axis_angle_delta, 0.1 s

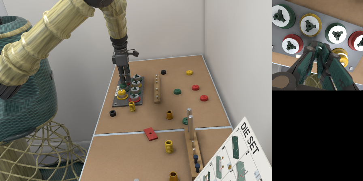R 547 15 78, -1 0 -100, -24 -97 0, 10. Base. Camera 447 -1187 676, 10 87 -49, 97 -19 -13

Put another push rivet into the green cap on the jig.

position: 0.0 0.0 -0.5; gripper: 0.0
base: 0.0 0.0 0.0
